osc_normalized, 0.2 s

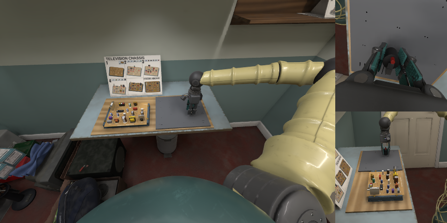R 578 -416 54, 0 1 -100, 93 -35 0, 32. Camera 124 -35 628, 63 -29 -72, -42 -91 0

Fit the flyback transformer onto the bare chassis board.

[0.049, 0.072, 0.071, 0.000, 0.000, 0.000, 0.59]
